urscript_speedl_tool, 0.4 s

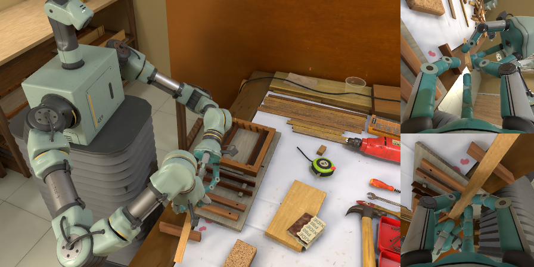R -30 792 621, 10 93 35, -96 0 28, 20, tips 0 -22 147, 13 10 144, -12 10 144. L -9 780 674, -26 33 -91, 5 -93 -35, 29, tips 0 23 146, 20 -11 146, -20 -11 147. Base. Camera 911, 0 65 76, 100 1 0

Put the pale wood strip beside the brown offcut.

speedl(in_tool([0.000, 0.000, 0.000, 0.00, 0.00, 0.00]), a=5) # right
rq_move(246) # right
set_thumb([0.000, 0.000, 0.000]) # right
set_index([0.000, 0.000, 0.000]) # right
set_middle([0.000, 0.000, 0.000]) # right
speedl(in_tool([0.000, 0.001, 0.002, 0.00, 0.00, -0.01]), a=5) # left
rq_move(218) # left
set_thumb([0.000, -0.013, 0.000]) # left
set_index([-0.009, 0.005, 0.000]) # left
set_middle([0.011, 0.004, 0.000]) # left
set_base([0.000, 0.000, 0.000])
